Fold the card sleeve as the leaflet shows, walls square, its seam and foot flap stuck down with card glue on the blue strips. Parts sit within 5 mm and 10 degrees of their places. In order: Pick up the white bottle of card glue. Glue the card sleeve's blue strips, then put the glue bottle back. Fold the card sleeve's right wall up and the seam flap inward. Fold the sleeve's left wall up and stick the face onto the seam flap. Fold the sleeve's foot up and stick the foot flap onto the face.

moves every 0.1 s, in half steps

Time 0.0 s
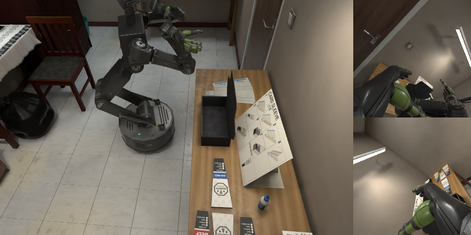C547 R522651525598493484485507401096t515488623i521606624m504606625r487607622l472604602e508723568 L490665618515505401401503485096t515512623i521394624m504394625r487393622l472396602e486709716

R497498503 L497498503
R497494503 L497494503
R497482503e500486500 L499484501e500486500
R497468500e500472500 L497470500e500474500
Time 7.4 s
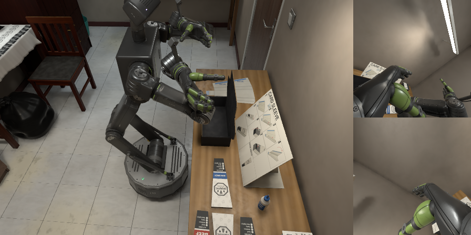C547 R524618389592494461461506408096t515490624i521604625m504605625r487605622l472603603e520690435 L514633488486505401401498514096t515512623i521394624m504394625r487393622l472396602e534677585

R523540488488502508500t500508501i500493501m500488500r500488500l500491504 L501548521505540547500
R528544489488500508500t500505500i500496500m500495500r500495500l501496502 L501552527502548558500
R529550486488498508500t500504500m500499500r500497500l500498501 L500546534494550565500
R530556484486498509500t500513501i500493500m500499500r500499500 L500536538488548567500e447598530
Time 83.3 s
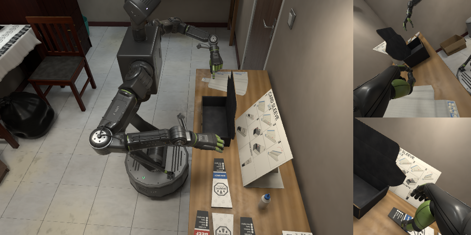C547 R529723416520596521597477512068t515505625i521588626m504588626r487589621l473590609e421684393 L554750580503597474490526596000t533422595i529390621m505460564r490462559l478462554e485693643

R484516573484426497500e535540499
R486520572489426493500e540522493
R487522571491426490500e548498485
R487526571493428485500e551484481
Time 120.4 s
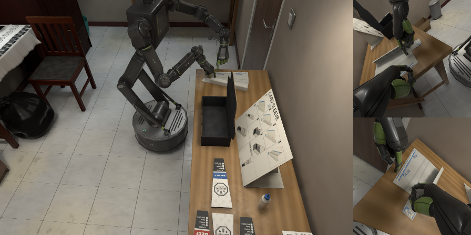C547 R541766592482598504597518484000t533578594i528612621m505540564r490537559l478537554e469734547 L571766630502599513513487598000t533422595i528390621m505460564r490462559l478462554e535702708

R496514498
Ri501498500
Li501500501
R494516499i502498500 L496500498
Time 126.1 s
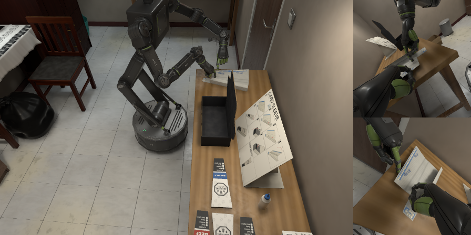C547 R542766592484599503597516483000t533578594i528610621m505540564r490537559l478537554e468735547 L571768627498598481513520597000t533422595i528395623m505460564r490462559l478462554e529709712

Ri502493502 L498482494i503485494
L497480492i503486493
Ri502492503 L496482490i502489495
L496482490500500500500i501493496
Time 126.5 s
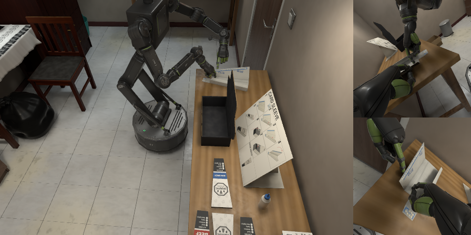C547 R542766591484599504597516483000t533578594i529610621m505540564r490537559l478537554e468735547 L571765626498598481513520597000t533422595i531381617m505460564r490462559l478462554e529708713

L497488488496500500500
Ri501493503 L495500477i500497498e505502490
L492506469496500500500i499500500e505504482
L494500471i499502501
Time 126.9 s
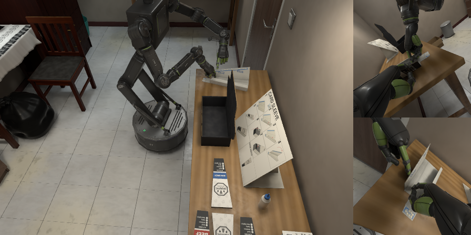C547 R542766591484599504597516483000t533578594i529610621m505540564r490537559l478537554e468735547 L570764621497597478513522597000t533422595i531378616m505460564r490462559l478462554e530708711

L494494475i499504502
L492496476498500501500i499504502
L495500484496500500500i499504502
L502506511496500500500i499504502
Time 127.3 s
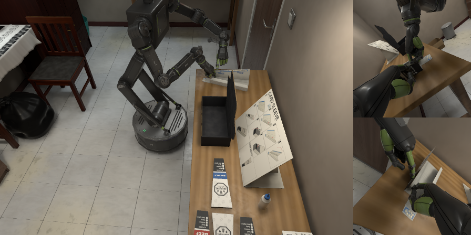C547 R542766591484599504597516483000t533578594i529610622m505540564r490537559l478537554e468734547 L568764617497597476513524596000t533422595i530384618m505460564r490462559l478462554e530709709

Ri501493502 L505514535496500500500i499504502
L499526540491500501500i499504502
R494514502 L494530532488500500500i500504502
R500498500 L493528519489500502500
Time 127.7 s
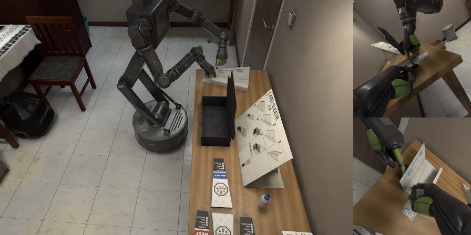C547 R542766591484599504597516483000t533578594i529610621m505540564r490537559l478537554e469734547 L569769624496595470513530594000t533422595i528389621m505460564r490462559l478462554e526712712

R498486497500498507500 L497518507491500501500i500501500
R472484494498500497500
R444492490498500485500i499503499
R430506490498500482500i499506498 L494496499
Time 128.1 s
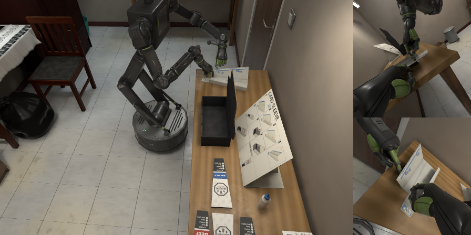C547 R539764591486599502597515483000t533578594i530603623m505540564r490537559l478537554e464735544 L569771624496594466513534593000t533422595i528391621m505460564r490462559l478462554e524714712

R439514489497500483500
R465516494498500489500
R487518499500500496500
R489526502
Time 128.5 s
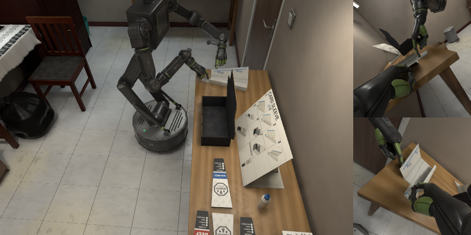C547 R529768589496600501598504483000t533578594i529609622m505540564r490537559l478537554e453737541 L568771624496594466513534593000t533422595i528390621m505460564r490462559l478462554e524714712

R483528503
R484524501
R490520499i500496502
Ri500495502
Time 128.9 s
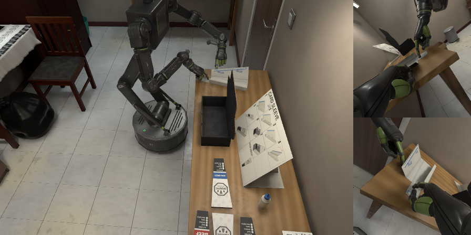C547 R528769590500600501599500483000t533578594i529616619m505540564r490537559l478537554e450737540 L568771624496594466513534593000t533422595i528390621m505460564r490462559l478462554e524714712

Ri500494503
Ri501493503
Ri501492503
Ri501491504 L502500499
Ri501490504
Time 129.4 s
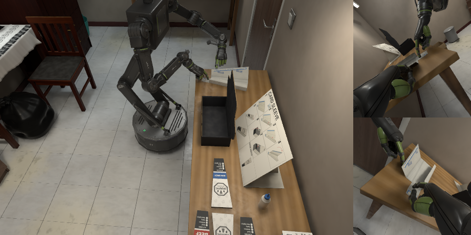C547 R528770590501600501598500483000t533578594i529616619m505540564r490537559l478537554e450737540 L568771624496594466513534593000t533422595i528390621m505460564r490462559l478462554e524714712

Ri500487505
Ri500489504
Ri500488504
Ri500487505
R494518499 L493500493
Ri500487505 L488502484
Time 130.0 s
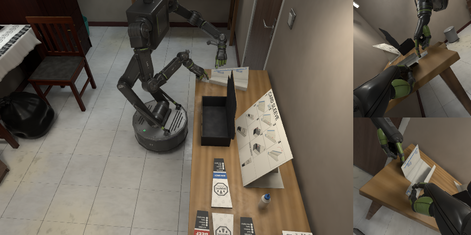C547 R528769589501600501598499483000t533578594i529614620m505540564r490537559l478537554e450737540 L568772623496594466513534593000t533422595i528390621m505460564r490462559l478462554e524714712

R493520500i500485505 L486504478
Ri500484505 L490502473
Ri499483505 L494498471
Ri499482505 L495490473
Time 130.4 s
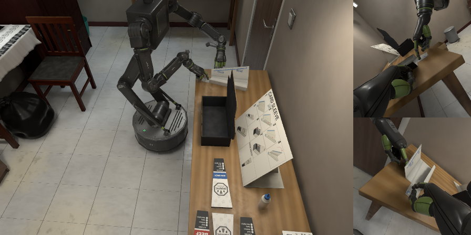C547 R528769589502600501598498483000t533578594i529613620m505540564r490537559l478537554e450737540 L566772618496594466513534593000t533422595i528391621m505460564r490462559l478462554e525716709

L495482477503500501500
Ri499482505 L494476483506498498500e517482501
R490520499499498513500 L495476484509498499500
Ri499482505 L495476482509500499500
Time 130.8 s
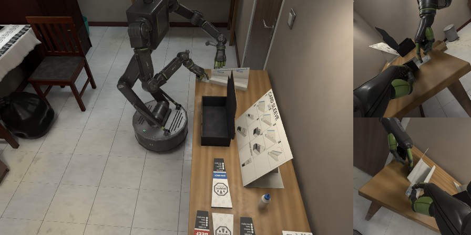C547 R529769589502600501598498483000t533578594i529612620m505540564r490537559l478537554e450737540 L565768614496596471512529595000t533422595i528393622m505460564r490462559l478462554e527713709

Ri499481506 L495478477509500499500
L495482477509500499500i501495499
Ri499480506 L498492497507500500500
L504508521506500498500
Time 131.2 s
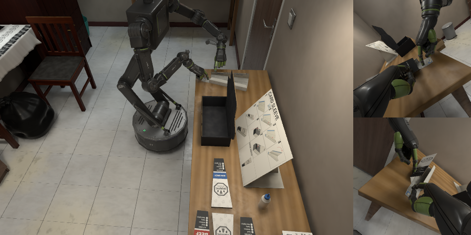C547 R529769589502600501598498483000t533578594i529612621m505540564r490537559l478537554e450737540 L565765613497597476513524596000t533422595i529390622m505460564r490462559l478462554e530710707

L506520532i501497499
Ri499480505 L504524528i500497499
R488522500 L501524516503500501500i500498499
L501518502504500500500i500501500
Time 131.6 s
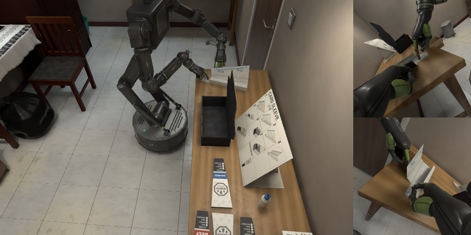C547 R529769589502600501598498483000t533578594i529611621m505540564r490537559l478537554e450737540 L566770618497598478513522597000t533422595i529387621m505460564r490462559l478462554e529711709

Ri499479505 L498510489i500503501
L495502484
L493492481
L495482482
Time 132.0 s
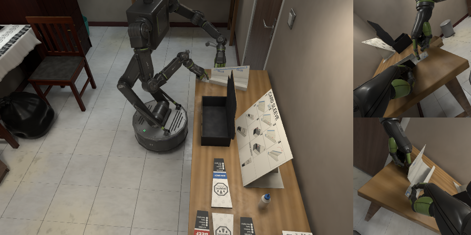C547 R529769589503600501598498483000t533578594i529611621m505540564r490537559l478537554e450737540 L565770615497598479513521597000t533422595i529391622m505460564r490462559l478462554e529712707

Ri498479505 L497478483i500499499
L495480484497500499500
L494486483496500500500
Ri498478505 L494490480494500502500i499496498
